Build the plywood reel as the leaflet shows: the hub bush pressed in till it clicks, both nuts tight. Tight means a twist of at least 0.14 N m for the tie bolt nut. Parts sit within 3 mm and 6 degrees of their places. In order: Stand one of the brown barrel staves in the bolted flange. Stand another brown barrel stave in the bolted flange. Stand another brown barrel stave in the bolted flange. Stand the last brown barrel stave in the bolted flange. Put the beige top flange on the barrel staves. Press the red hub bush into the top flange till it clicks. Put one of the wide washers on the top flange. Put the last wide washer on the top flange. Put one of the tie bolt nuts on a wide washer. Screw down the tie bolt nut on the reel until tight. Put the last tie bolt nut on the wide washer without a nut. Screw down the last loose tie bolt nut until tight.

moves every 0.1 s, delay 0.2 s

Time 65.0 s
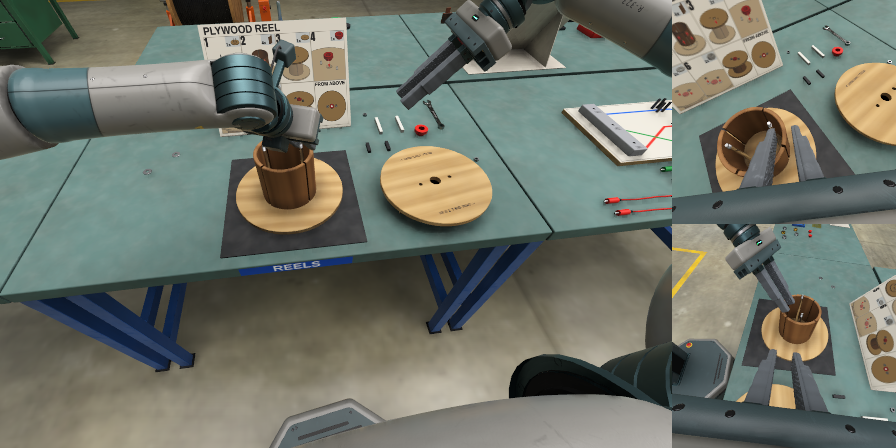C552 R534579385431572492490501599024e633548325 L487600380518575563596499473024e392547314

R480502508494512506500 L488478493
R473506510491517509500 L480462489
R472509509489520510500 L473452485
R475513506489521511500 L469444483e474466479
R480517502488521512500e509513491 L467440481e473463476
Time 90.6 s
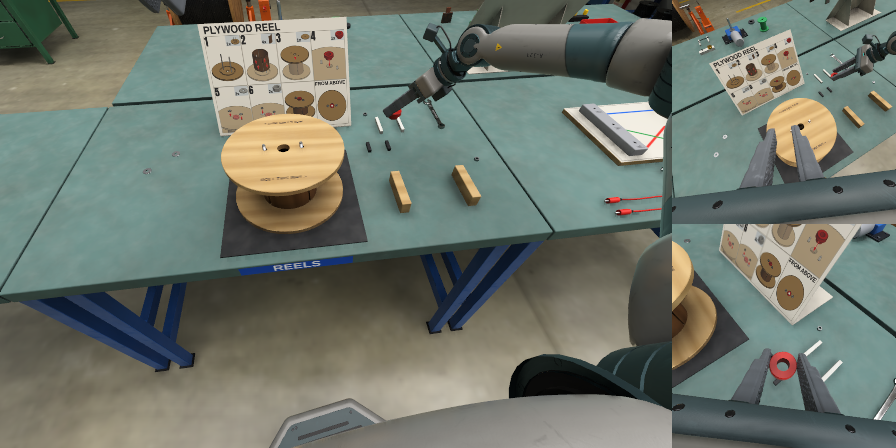C552 R536613435448576540560499580041e617542338 L450533362518576563596499473024e367511283

R439473457500484500500e483484508
R439475456500484500500
R439476456499484500500
R439477456499484501500
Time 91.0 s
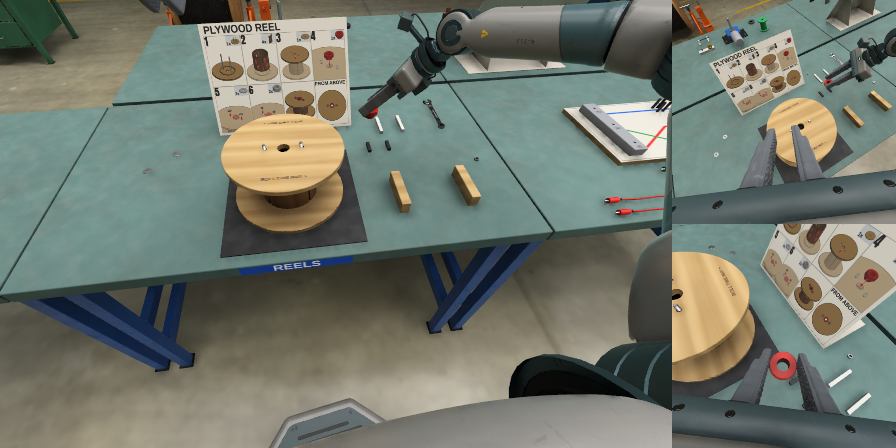C552 R517605422442576531546499589041e613537340 L450533362518576563596499473024e367511283

R439479456499486501500
R439481456500488500500e470487513
R438484456500491500500e469481511
R438486457
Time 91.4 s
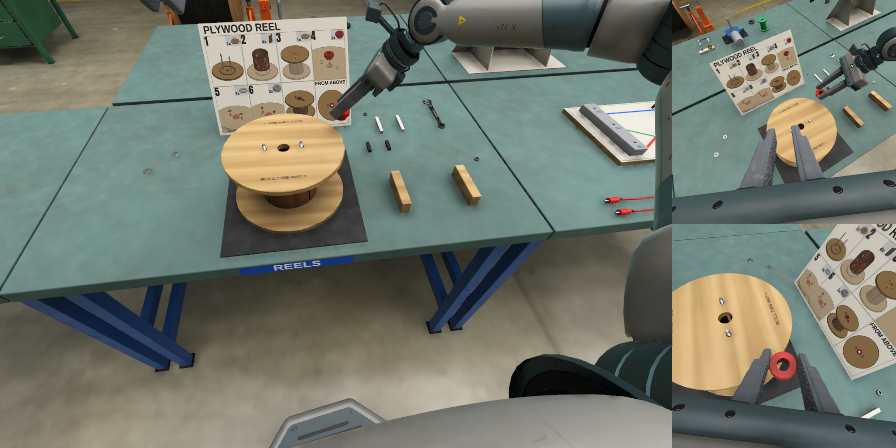C552 R498599409438576521532500595041e606533343 L450533362518576563596499473024e367511283

R439492457500497500500
R441498459
R451508465
R463515473
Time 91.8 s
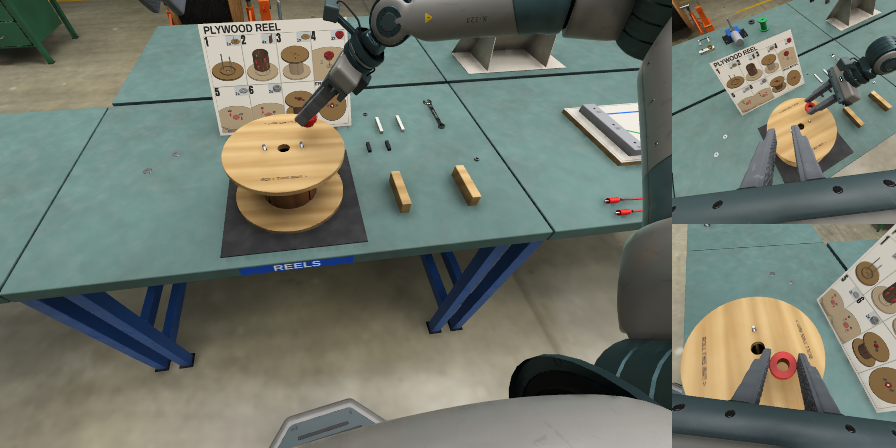C552 R480596397438576518527500596041e596526346 L450533362518576563596499473024e367511283

R479514483
R490509490
R497503496
hold
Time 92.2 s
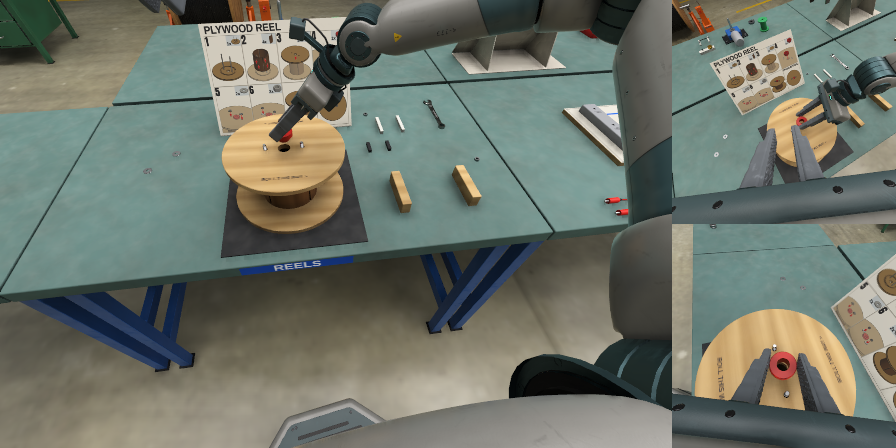C552 R470600390437576518527500596041e589524348 L450533362518576563596499473024e367511283

hold
hold
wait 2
R501500499
R502500499
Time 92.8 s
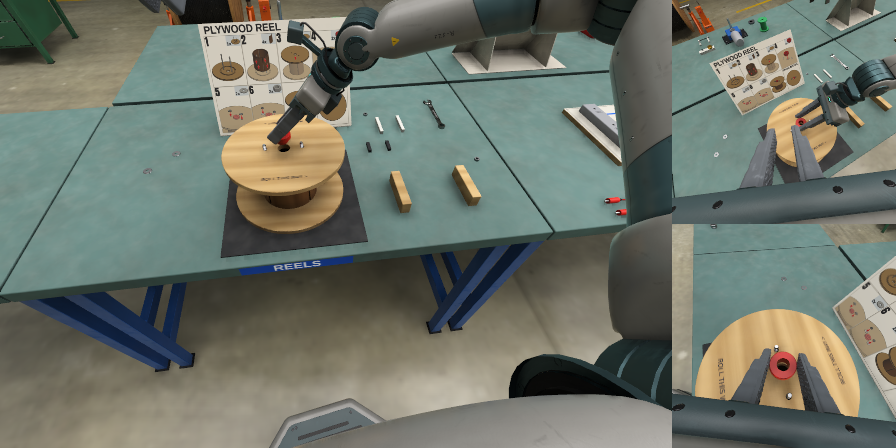C552 R470601390437576518527500596041e588524349 L450533362518575563596499473024e367511283

hold
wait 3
R500502499
R500506500500500501500
R500509500
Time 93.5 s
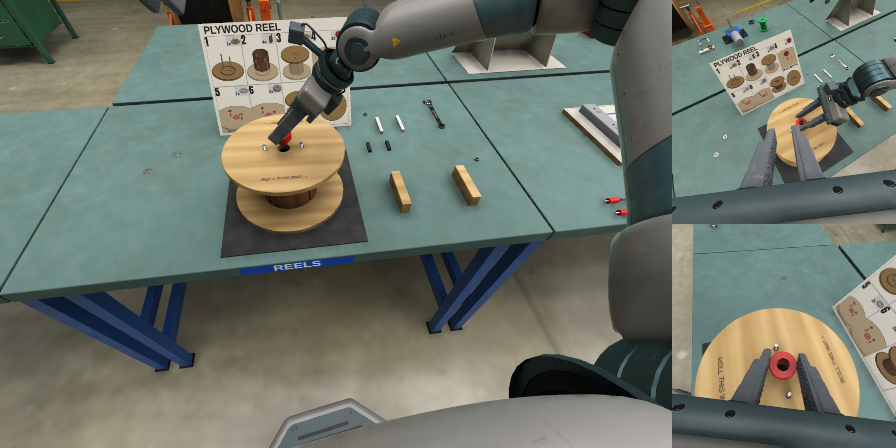C552 R470601390437576518527500596041e588524349 L450533362518575563596499473024e367511283

R500510499e496507503
R501508499e496504502
R500507498
R500505498
